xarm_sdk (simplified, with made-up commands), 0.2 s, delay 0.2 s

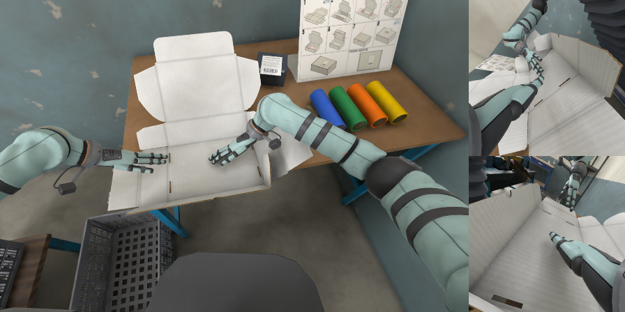R 441 -6 800, -30 -10 -95, 3 99 -12, 27, tips 47 87 62, 23 120 81, 8 132 81. L 387 285 835, 2 -4 -100, -41 91 -4, 24, tips 47 -87 62, 23 -121 81, 3 -127 88. Base. Head 2 50. Camera 141 3 1335, 53 2 -85, 3 -100 0
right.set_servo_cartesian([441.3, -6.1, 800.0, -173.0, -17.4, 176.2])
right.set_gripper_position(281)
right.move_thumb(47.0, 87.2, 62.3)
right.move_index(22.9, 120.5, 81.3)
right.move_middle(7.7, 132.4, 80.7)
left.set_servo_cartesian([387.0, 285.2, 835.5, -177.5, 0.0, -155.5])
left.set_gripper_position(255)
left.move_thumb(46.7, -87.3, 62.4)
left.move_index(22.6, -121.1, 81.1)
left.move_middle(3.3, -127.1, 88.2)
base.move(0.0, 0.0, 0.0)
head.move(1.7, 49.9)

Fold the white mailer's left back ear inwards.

right.set_servo_cartesian([440.8, -7.6, 792.7, -169.9, -17.8, 175.0])
right.set_gripper_position(122)
right.move_thumb(47.8, 87.2, 62.7)
right.move_index(22.8, 120.6, 81.3)
right.move_middle(-6.6, 116.3, 95.9)
left.set_servo_cartesian([380.0, 366.9, 827.9, -174.5, -0.3, -149.3])
left.set_gripper_position(242)
left.move_thumb(47.4, -86.9, 63.0)
left.move_index(22.6, -122.2, 80.2)
left.move_middle(3.5, -125.9, 88.4)
base.move(0.0, -0.1, 0.0)
